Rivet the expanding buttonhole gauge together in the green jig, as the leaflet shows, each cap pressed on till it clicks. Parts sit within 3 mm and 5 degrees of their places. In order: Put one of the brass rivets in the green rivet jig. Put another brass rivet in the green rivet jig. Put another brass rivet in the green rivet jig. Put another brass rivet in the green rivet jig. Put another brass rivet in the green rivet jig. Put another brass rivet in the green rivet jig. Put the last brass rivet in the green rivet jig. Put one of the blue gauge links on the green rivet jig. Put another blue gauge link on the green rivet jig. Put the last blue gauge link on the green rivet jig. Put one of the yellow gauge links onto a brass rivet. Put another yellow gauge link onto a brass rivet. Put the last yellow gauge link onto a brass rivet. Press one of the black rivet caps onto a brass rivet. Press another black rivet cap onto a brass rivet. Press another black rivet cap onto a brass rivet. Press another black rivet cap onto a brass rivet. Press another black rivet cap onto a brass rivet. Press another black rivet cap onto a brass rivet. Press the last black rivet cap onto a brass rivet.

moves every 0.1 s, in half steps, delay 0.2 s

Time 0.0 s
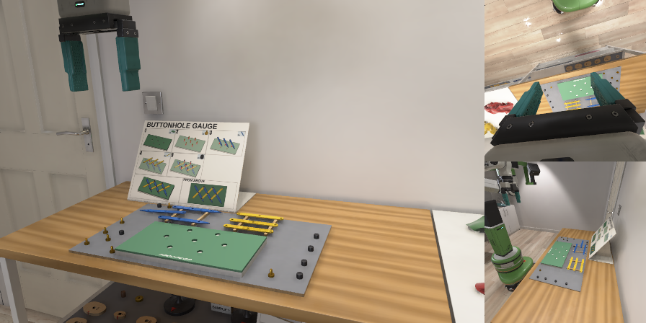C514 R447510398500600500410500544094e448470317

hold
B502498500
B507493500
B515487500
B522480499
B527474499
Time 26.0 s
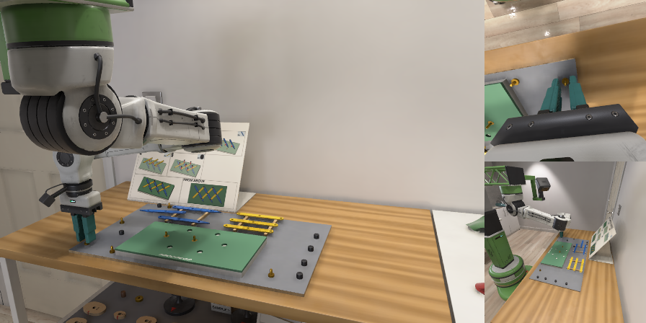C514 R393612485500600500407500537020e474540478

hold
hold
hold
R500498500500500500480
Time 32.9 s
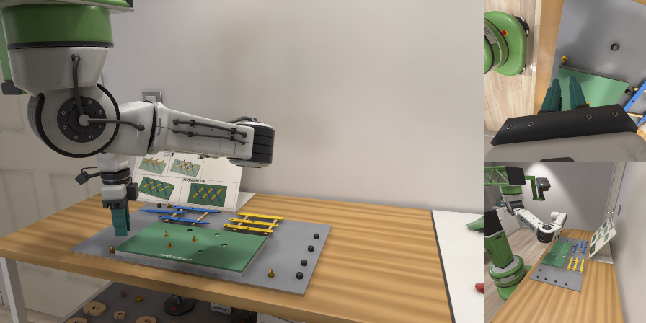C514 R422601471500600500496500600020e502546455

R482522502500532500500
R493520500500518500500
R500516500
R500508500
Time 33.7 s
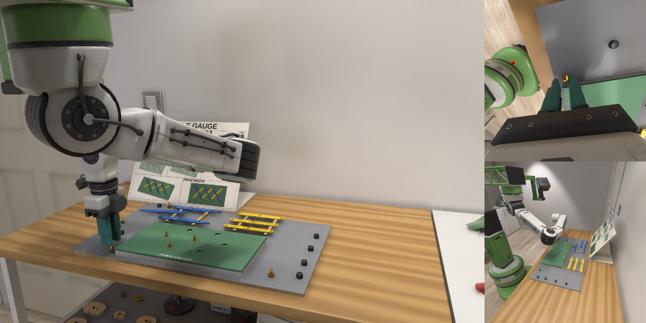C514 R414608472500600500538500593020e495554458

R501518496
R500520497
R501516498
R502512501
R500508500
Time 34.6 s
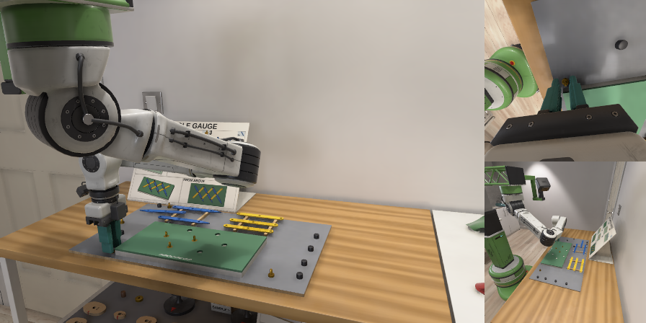C514 R414612471500600500538500593020e495556456

R500500500500500500480
hold
hold
hold
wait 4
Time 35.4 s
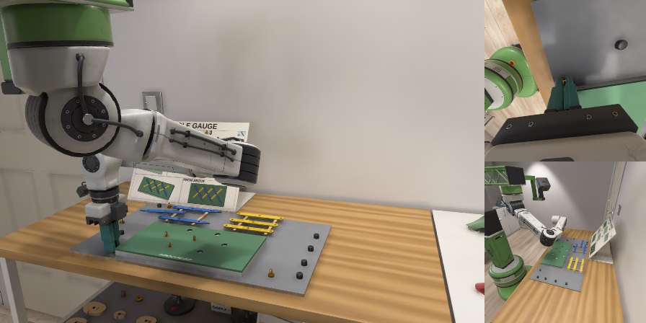C514 R414613471500600500538500593006e495556456

R500490500
R500476500
R507462497500498500500
R519450494500494500500
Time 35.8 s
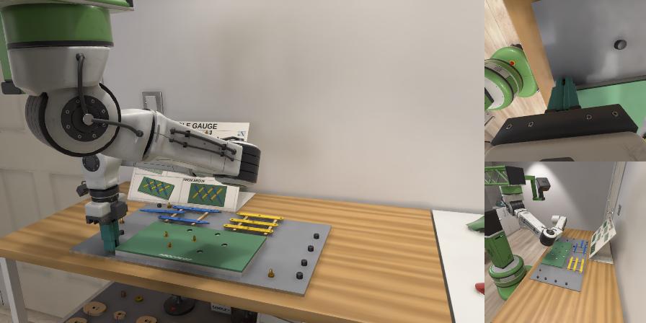C514 R414611471500600500538500593005e495556456

R544452490500488500500e540470475
R573466484500482500500e565468443
R594482479500478500500e581468415
R602492477500476500500e578464401
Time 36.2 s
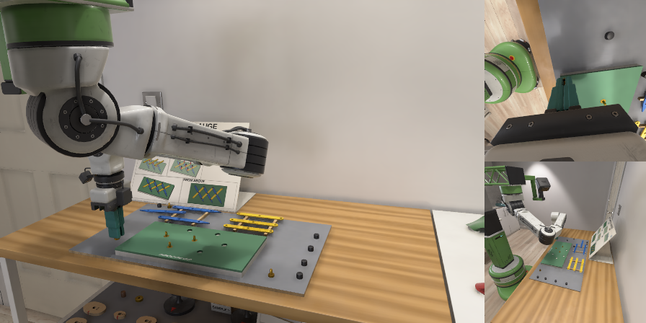C514 R420602470500600500532500595005e499550455

R602498477498478499500e573464395
R602500477498478499500e565464389
R602500477500478500500e554462384
R604500479500478500500e545460382
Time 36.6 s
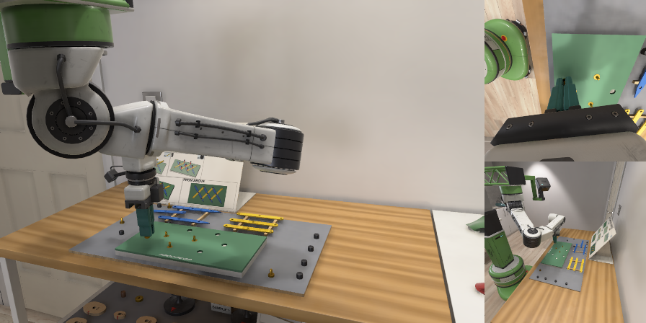C514 R441601466500600500516500599005e516543436

R597504478500478500500e532466390
R587510481498480499500e523472406
R568514485500484497500e513482431
R546520491501490498500
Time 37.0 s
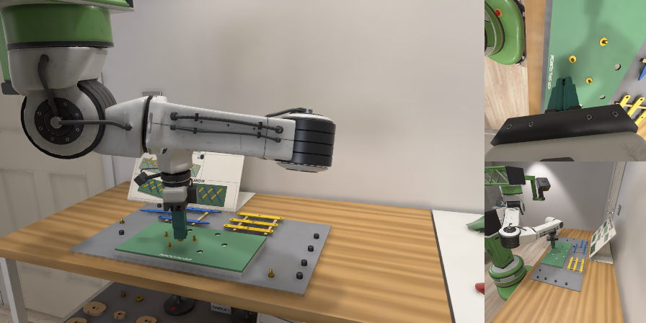C514 R462601461499600500500500600005e525536412

R525518496
R511512498500498500500
R503506500
hold
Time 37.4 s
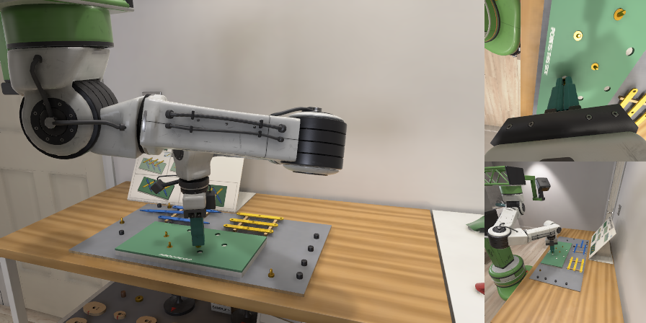C514 R470605460500600500494500600005e527534401

hold
hold
R500506500
R500512500
R500514500
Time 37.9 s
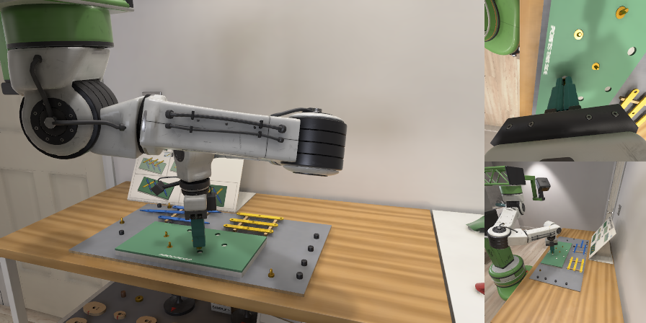C514 R471606460500600500494500600005e527534401

R501512498
R500510500
R500506500
hold
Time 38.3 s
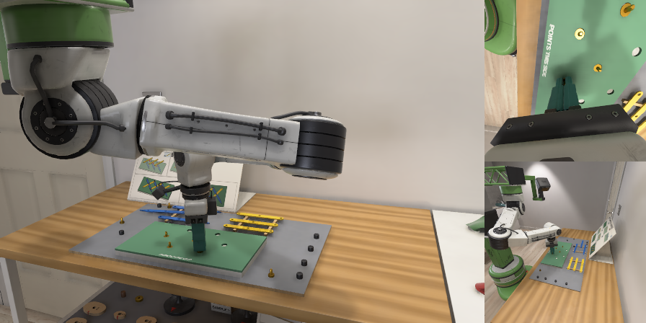C514 R471609460500600500494500600005e527536401

hold
R500500500500500500515
hold
hold
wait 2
